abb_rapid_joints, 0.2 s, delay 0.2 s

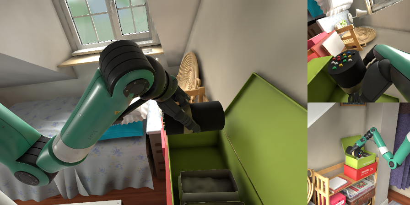R joints 7 19 115 43 -99 -89, 665 78 304, 61 1 -80, 0 100 0, 58, tips 22 6 154, 21 112 155, 9 56 78. Camera 591 -279 586, -6 84 -54, 99 -1 -13
MoveAbsJ [7.4,19.3,115.2,42.7,-98.9,-89.4], vmax, fine, tool0;
g_MoveTo 57.6;
Set_thumb [21.8,6.1,153.7];
Set_index [21.1,112.2,155.3];
Set_middle [8.7,56.0,78.5];

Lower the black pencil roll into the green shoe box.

MoveAbsJ [11.3,20.6,112.6,43.8,-99.8,-91.7], vmax, fine, tool0;
g_MoveTo 42.5;
Set_thumb [21.8,36.1,151.7];
Set_index [23.3,83.7,154.4];
Set_middle [8.7,56.0,78.4];
